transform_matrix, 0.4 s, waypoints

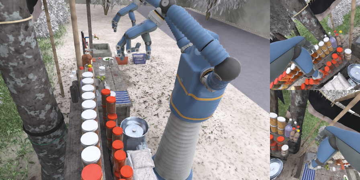R 649 -227 1222, 0 -1 -100, 100 0 0, 135, tips 27 -4 199, 37 157 200, 7 158 200, -22 154 194. L 598 348 1227, -1 0 -100, -100 1 1, 119, tips 27 -1 198, 42 -144 200, 11 -148 199, -19 -64 107. Camera 682 1306 1624, -9 -83 -55, -100 6 7
right matrix: 0.001 1.000 0.004 0.649 1.000 -0.001 -0.005 -0.227 -0.005 0.004 -1.000 1.222; gripper: 0.135; thumb: 0.027 -0.004 0.199; index: 0.037 0.157 0.200; middle: 0.007 0.158 0.200; ring: -0.022 0.154 0.194
left matrix: -0.009 -1.000 -0.009 0.598 -1.000 0.009 -0.003 0.348 0.003 0.009 -1.000 1.227; gripper: 0.119; thumb: 0.027 -0.001 0.198; index: 0.042 -0.144 0.200; middle: 0.011 -0.148 0.199; ring: -0.019 -0.064 0.107

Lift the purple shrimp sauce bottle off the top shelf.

right matrix: 0.022 1.000 0.018 0.631 0.995 -0.024 0.093 -0.246 0.093 0.016 -0.996 1.114; gripper: 0.124; thumb: 0.027 0.002 0.199; index: 0.037 0.150 0.199; middle: 0.007 0.152 0.200; ring: -0.022 0.151 0.194
left matrix: -0.029 -1.000 0.003 0.659 -1.000 0.029 -0.003 0.305 0.003 -0.003 -1.000 1.199; gripper: 0.083; thumb: 0.027 -0.019 0.198; index: 0.042 -0.124 0.200; middle: 0.011 -0.128 0.200; ring: -0.019 -0.064 0.106
